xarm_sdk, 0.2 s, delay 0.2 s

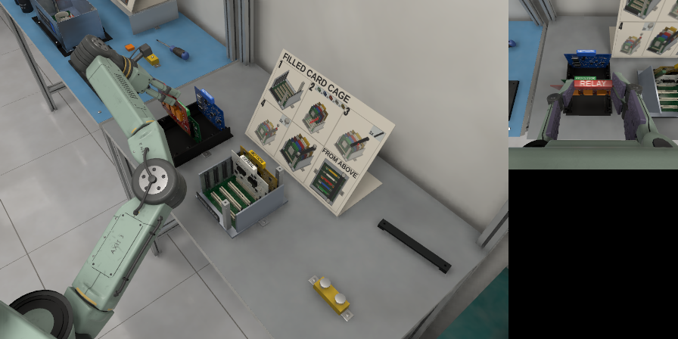R 874 210 234, 61 -26 -75, -38 -92 0, 61. Base. Camera 174 -461 989, 57 32 -76, 48 -87 0
arm.set_servo_cartesian([874.3, 210.5, 233.5, 180.0, -41.6, -22.6])
arm.set_gripper_position(433)
base.move(0.0, 0.0, 0.0)

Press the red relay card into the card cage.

arm.set_servo_cartesian([847.8, 133.2, 279.6, 180.0, -41.1, -22.5])
arm.set_gripper_position(356)
base.move(0.1, 0.0, 0.0)
